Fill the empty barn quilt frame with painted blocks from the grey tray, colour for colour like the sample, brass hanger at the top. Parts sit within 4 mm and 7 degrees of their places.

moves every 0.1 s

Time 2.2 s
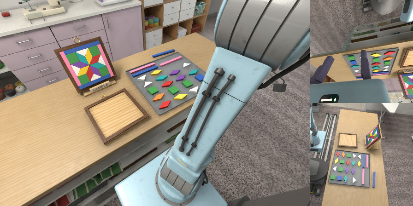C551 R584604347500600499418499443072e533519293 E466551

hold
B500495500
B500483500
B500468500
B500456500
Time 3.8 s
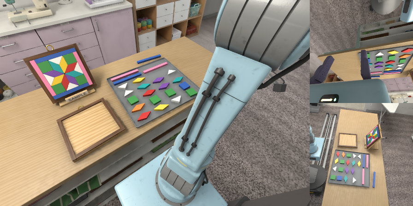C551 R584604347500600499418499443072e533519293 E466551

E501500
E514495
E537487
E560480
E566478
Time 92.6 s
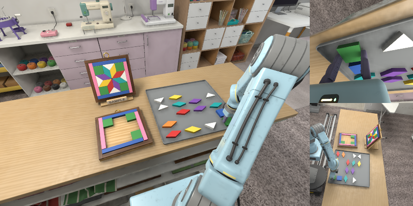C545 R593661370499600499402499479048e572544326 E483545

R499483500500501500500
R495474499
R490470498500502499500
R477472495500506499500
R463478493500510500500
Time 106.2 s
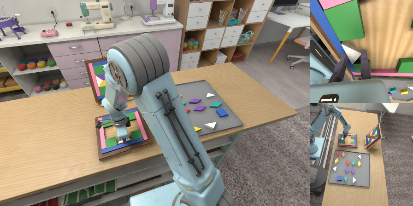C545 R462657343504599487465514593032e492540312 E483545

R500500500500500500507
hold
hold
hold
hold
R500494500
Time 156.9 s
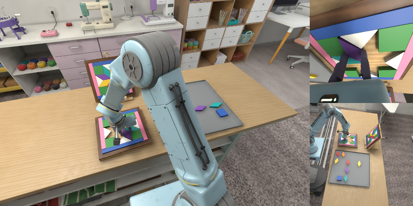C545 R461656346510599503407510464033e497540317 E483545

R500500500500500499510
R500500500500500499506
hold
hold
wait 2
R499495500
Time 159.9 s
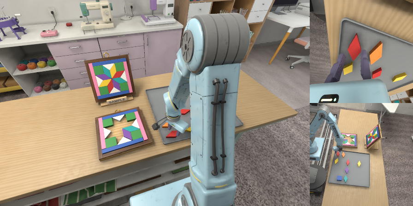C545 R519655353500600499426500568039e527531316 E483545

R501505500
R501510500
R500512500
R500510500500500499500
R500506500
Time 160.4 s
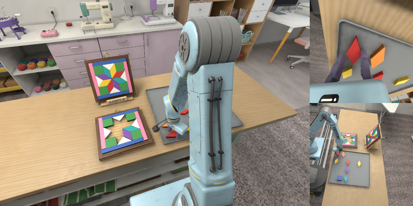C545 R519660353500600499426501568039e526534320 E483545

R500503500
hold
R500501500
R500500500500500500488
R500500500
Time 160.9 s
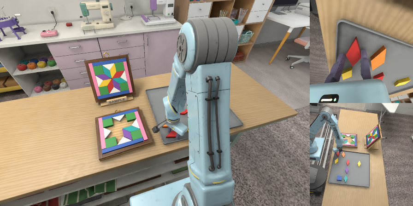C545 R519661353500600499426501568039e525534321 E483545

hold
hold
hold
hold
R500500500500500500490
hold
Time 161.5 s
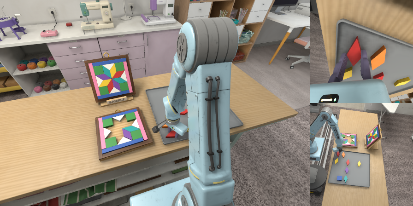C545 R519661353500600499426501568033e525534321 E483545

hold
hold
hold
R500492500
R499483500
R496477500500499500500
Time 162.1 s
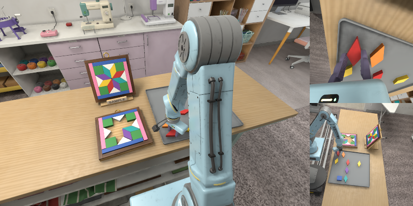C545 R519657353500600499426501568033e526532318 E483545

R490476502499498500500
R476479505499496499500e495494486
R462484507499494498500
R450490510498493498500
R442495512498491498500
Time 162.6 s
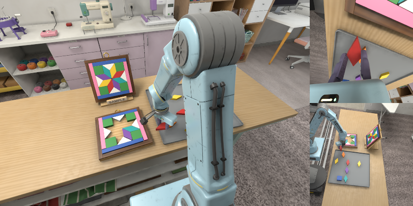C545 R503647356503600497421504561033e520530312 E483545

R440500512498490497500
R440503511498491497500
R441505512498491498500
R445507511498491498500
R455507509499493498500
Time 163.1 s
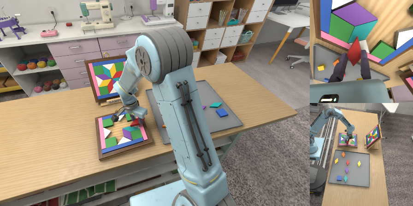C545 R471649362509599494412511546033e502539320 E483545

R467507507500495498500
R481505504500497499500
R492504502
R498501501
hold
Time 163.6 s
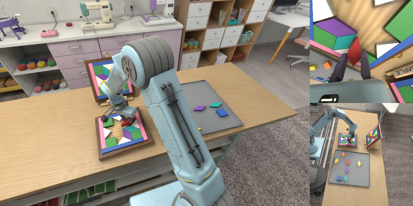C545 R461651364512599494410513541033e495544322 E483545

hold
R501500499500499500500
hold
R500500500
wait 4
R500502500
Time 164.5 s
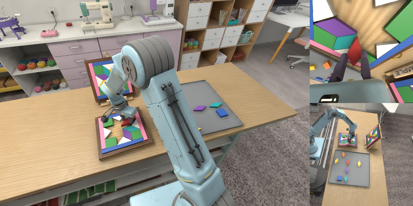C545 R461651364512599494409513540033e496544322 E483545

R500505500500501501500
R500507500
R501508500500500500500
R501508500
R501507500
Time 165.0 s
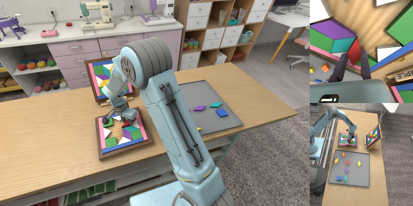C545 R462655364511599494410512541033e495545324 E483545

R501505500
R501503500
hold
hold
hold
R500500500500500500510
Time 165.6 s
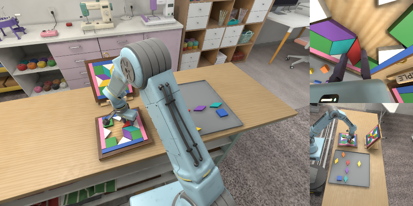C545 R462657364511599494410512541033e494546324 E483545

R500500500500500500506
hold
hold
hold
hold
R500495501
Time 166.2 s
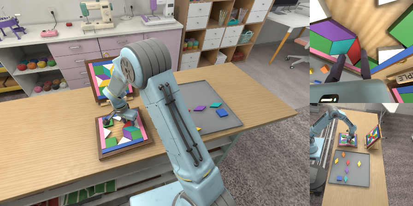C545 R462657364511599494410512541039e494546324 E483545

R500489501
R503485503500501500500
R508485507500502500500
R519488516501504501500
R530491526501506501500
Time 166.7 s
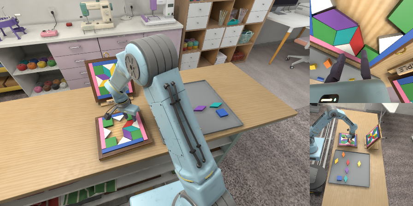C545 R466650368510599495411512544039e499543323 E483545

R539494534501508502500
R545497539501510502500
R548499541501511502500
R547500541501510502500e527507521
R547500541502510502500
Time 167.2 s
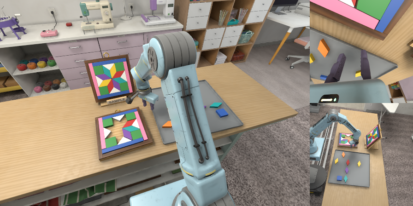C545 R490648388506600495420508559039e511545332 E483545

R549501542502511502500
R547503541502511502500
R547506541502510502500
R547509541502510501500
R545511538502510501500
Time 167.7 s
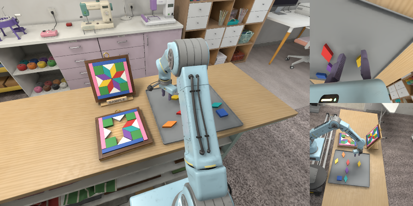C545 R515651411502600497433503574039e524554345 E483545

R536512531502508501500
R526511523501505501500
R514508513501503501500
R507506506
hold
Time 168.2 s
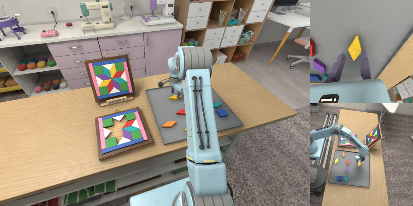C545 R528656422500600499440501580039e530562352 E483545

hold
hold
hold
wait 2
R501505500
R501510501500501500500
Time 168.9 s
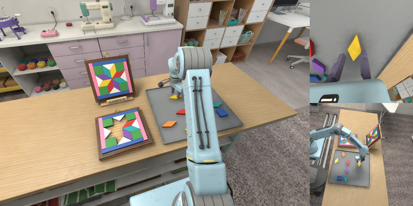C545 R528657422500600499440500580039e530562353 E483545

R501512501
R500510500
R501506500
R500504500
R500502500
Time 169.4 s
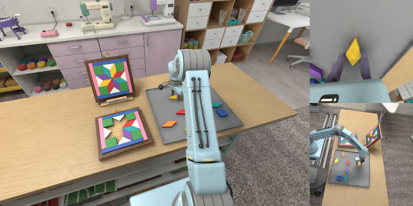C545 R528662423500600499441500581039e530565354 E483545

hold
R500500500500500500488
hold
hold
hold
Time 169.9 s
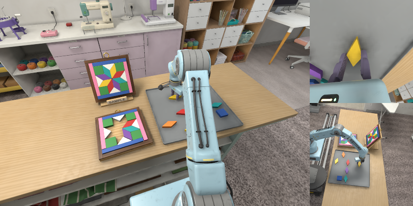C545 R528662422500600499441500581034e530565354 E483545

hold
hold
R500491500500500500490
R500482499
R497475497500498499500
R492473494499496499500
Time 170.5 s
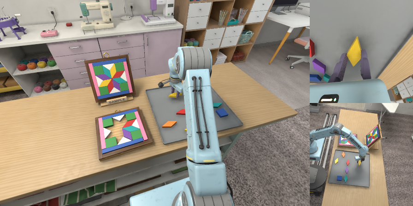C545 R528655422500600499440501580033e530561352 E483545

R481475486499491500500
R471480477499486499500
R462487470498481498500e488480481
R456494467498478498500
R455499465498478498500
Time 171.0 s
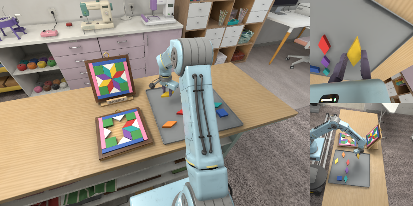C545 R511646409503600497420504560033e524551342 E483545

R453500463498477498500
R454500464499477498500
R455500465499477498500
R454500465499477498500
R453501464499477498500
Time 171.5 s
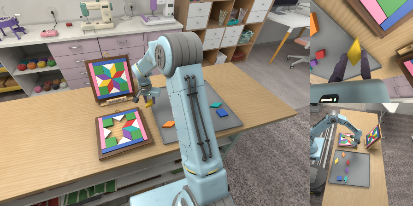C545 R489646391507600497403508524033e513544332 E483545

R455503465499478498500
R454505464499477498500
R455507466500478498500
R458508468500479498500
R465509474500483498500
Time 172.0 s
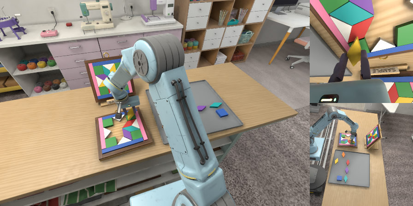C545 R462649370512599501403512477033e500544325 E483545

R474508481500488499500
R486506489500493500500
R494504495
R498502499500499500500
hold
